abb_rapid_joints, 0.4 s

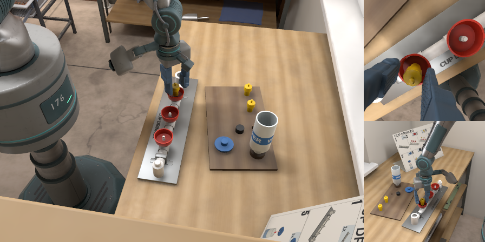R joints -16 37 119 0 23 -124, 479 133 96, 0 0 -100, -64 -77 -1, 37. Torso joints 266. Base. Camera 763 -561 795, -22 62 -75, 94 33 0
MoveAbsJ [-16.4,37.0,119.1,0.3,23.4,-124.0], vmax, fine, tool0;
g_MoveTo 36.9;
Set_torso [266.3];
Set_base [0.0,0.0,0.0];

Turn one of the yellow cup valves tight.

MoveAbsJ [-16.0,37.6,117.5,-0.1,24.4,-163.3], vmax, fine, tool0;
Set_base [0.2,0.0,0.0];
